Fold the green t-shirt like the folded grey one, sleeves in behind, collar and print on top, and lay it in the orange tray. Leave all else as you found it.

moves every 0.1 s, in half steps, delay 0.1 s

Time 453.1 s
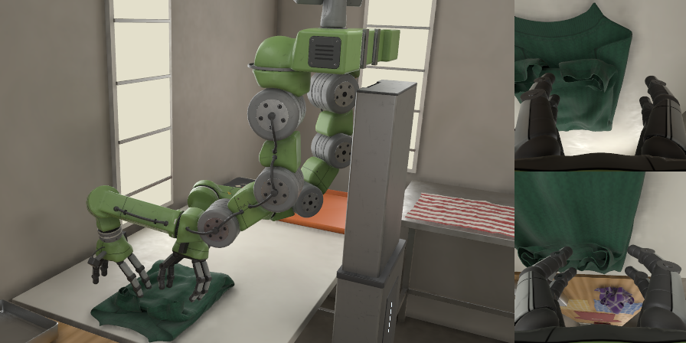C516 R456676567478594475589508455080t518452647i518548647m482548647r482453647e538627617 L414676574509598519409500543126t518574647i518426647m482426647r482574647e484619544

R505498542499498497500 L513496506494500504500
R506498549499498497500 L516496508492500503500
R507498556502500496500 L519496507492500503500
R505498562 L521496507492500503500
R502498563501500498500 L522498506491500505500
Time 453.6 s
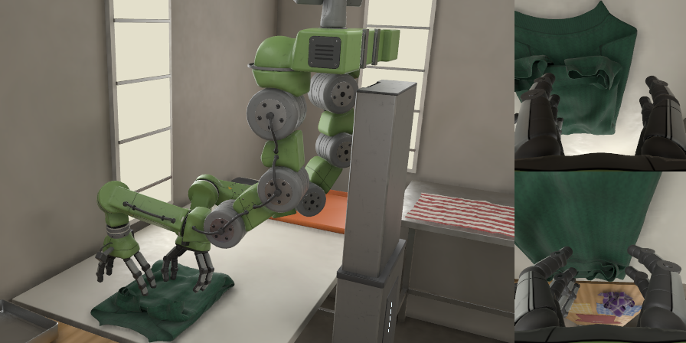C516 R457676579481595475589506455080t518452647i518548647m482548647r482453647e540627620 L418676575505599512410500543126t518574646i518426647m482426647r482574647e488619545

R503500561501498498500 L522498506491500505500
R502500558502498496500 L523498506492500503500
R498498552502500496500 L525498507492500503500
R497498545502500496500 L525500507491502505500
R496500538 L526502505491502505500
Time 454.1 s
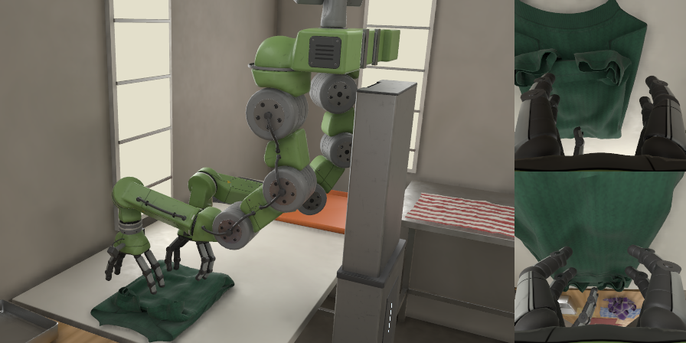C516 R456676594483595475590504456080t518452647i518548647m482548647r482453647e542627624 L423675576502600505410500543126t518574646i518426647m482426647r482574647e493620545

R495504535501500498500 L529502504489500504500
R494508532502500496500 L533504504489500504500
R491510529 L535508505489500506500
R490512526502498496500 L536512503489500506500
R493514525 L534512502489500504500
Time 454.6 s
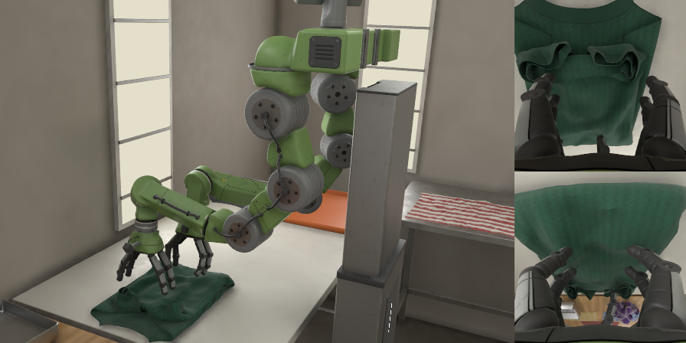C516 R454678603486596476590502456080t518452647i518548647m482548647r482453647e540627625 L431677577497600495410500543126t518574646i518426647m482426647r482574647e500622544

R495514520503500499500 L530512503489500504500
R496514514503500499500 L523512502491500505500
R498514510 L519512502491500505500
R499514506501500498500 L513512501
R500512504 L509512500497500501500
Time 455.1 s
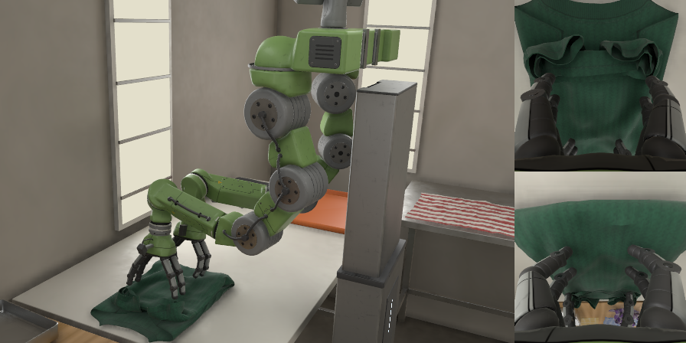C516 R453682607488597477590500457080t518452647i518548647m482548647r482453647e537626625 L437680578493599486410500543126t518574646i518426647m482426647r482574647e505623543

R501512503 L507512499
R504512502 L506512501
R504510502 L506510501499500502500
R504510502 L504510500
R502510501 L504510500
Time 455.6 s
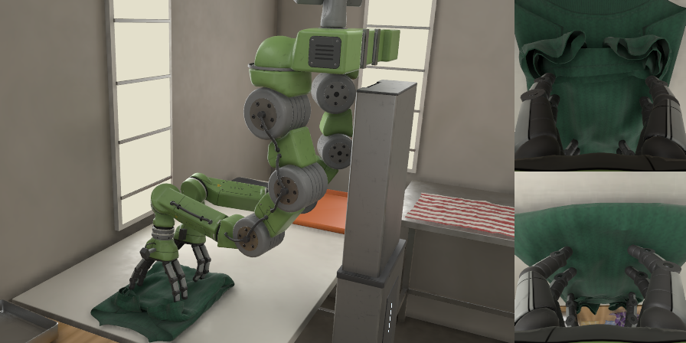C516 R453685608489597477590500457080t518452647i518548647m482548647r482453647e537627626 L438684578492599485410499543126t518574646i518426647m482426647r482574647e506624543

R502508501 L503508499498500499500
hold
hold
hold
R503502499 L502504501
L503508503
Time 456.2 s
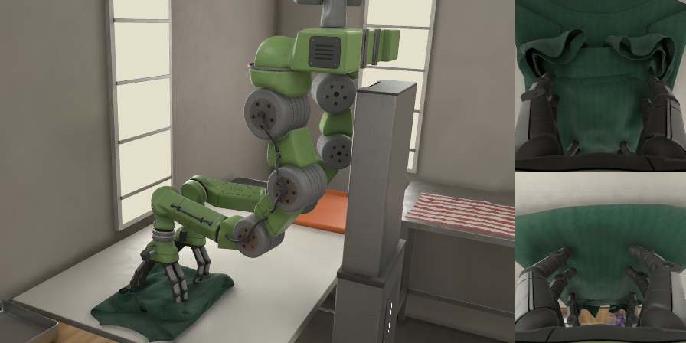C516 R453687608489597477590500457080t518452647i518548647m482548647r482453647e537627626 L438685578493598484410500543126t518574646i518426647m482426647r482574647e506624543

R502502501 L503510503
R500502500 L503508503
L504506502
hold
R503500499
